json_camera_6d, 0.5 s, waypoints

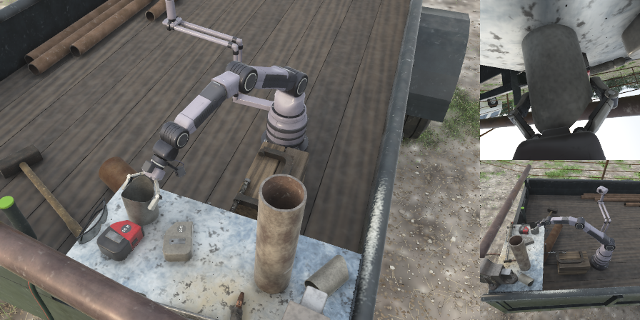R -275 106 1029, -51 86 -2, 78 45 -44, 92. Camera 1735, 0 -70 -71
{"arm": {"position": [-0.275, 0.106, 1.029], "rotation": [0.370, 0.234, 0.899, 0.779, 0.448, -0.438], "gripper": 0.092}}

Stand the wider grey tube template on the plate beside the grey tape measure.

{"arm": {"position": [-0.274, 0.106, 1.029], "rotation": [0.370, 0.234, 0.899, 0.779, 0.448, -0.438], "gripper": 0.075}}
